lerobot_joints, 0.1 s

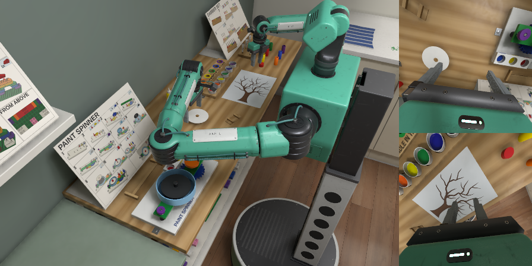R joints 76 90 -76 124 -90 90 62, 414 -459 122, 0 0 -100, -46 -89 -1, 38. L joints 84 29 -79 108 87 -99 79, 520 69 140, 0 1 -100, 0 100 1, 110. Torso joints 679. Base. Camera 0 1052 1050, 33 -66 -68, -90 -44 0
{"right_j1.pos": 76.1, "right_j2.pos": 89.7, "right_j3.pos": -75.5, "right_j4.pos": 123.9, "right_j5.pos": -89.8, "right_j6.pos": 90.1, "right_j7.pos": 61.7, "right_grip.pos": 35, "left_j1.pos": 83.7, "left_j2.pos": 28.5, "left_j3.pos": -79.4, "left_j4.pos": 108.5, "left_j5.pos": 87.1, "left_j6.pos": -99.4, "left_j7.pos": 79.1, "left_grip.pos": 100, "t1.pos": 679.1, "forward.pos": 0.0, "left.pos": 0.0, "turn_left.pos": 0.0}

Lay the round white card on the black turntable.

{"right_j1.pos": 76.2, "right_j2.pos": 89.7, "right_j3.pos": -75.4, "right_j4.pos": 123.9, "right_j5.pos": -89.7, "right_j6.pos": 90.2, "right_j7.pos": 61.7, "right_grip.pos": 35, "left_j1.pos": 84.8, "left_j2.pos": 21.3, "left_j3.pos": -80.7, "left_j4.pos": 101.9, "left_j5.pos": 86.5, "left_j6.pos": -98.4, "left_j7.pos": 79.8, "left_grip.pos": 100, "t1.pos": 678.2, "forward.pos": 0.0, "left.pos": -0.1, "turn_left.pos": 0.0}
